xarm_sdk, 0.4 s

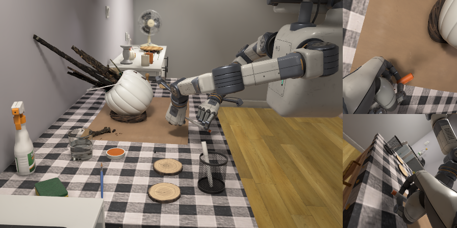R 318 -119 29, 35 31 -88, 27 87 41, 0, tips 18 37 106, 19 56 108, 6 45 63, -10 42 56, -22 42 51. L 417 -181 74, -42 -82 -38, -51 -14 85, 0, tips 18 -36 106, 18 -57 108, 7 -45 63, -10 -43 56, -22 -42 51. Camera 539 1021 507, -7 -94 -33, -100 6 3
right.set_servo_cartesian([318.3, -118.9, 29.2, 154.9, 12.9, 156.9])
right.set_gripper_position(0)
right.move_thumb(17.8, 36.9, 106.1)
right.move_index(18.6, 56.4, 107.9)
right.move_middle(6.3, 44.9, 62.6)
right.move_ring(-9.8, 42.5, 55.8)
right.move_little(-22.2, 41.9, 50.6)
left.set_servo_cartesian([417.0, -180.6, 74.0, 114.3, -21.0, -36.0])
left.set_gripper_position(2)
left.move_thumb(17.9, -35.5, 106.0)
left.move_index(18.5, -56.9, 107.7)
left.move_middle(6.8, -44.7, 62.8)
left.move_ring(-9.9, -43.0, 55.7)
left.move_little(-21.8, -41.7, 50.8)

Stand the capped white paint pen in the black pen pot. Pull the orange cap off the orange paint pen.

right.set_servo_cartesian([319.8, -125.0, 25.5, 162.3, 7.1, 162.0])
right.set_gripper_position(5)
right.move_thumb(20.9, 60.2, 92.0)
right.move_index(25.6, 30.4, 82.0)
right.move_middle(6.3, 44.9, 62.5)
right.move_ring(-9.9, 42.6, 55.7)
right.move_little(-22.0, 41.9, 50.5)
left.set_servo_cartesian([427.1, -154.8, 54.9, 133.1, -17.1, -43.0])
left.set_gripper_position(4)
left.move_thumb(21.9, -60.1, 87.6)
left.move_index(24.6, -32.5, 88.2)
left.move_middle(6.8, -44.8, 62.8)
left.move_ring(-10.0, -43.3, 55.5)
left.move_little(-21.2, -40.9, 51.4)
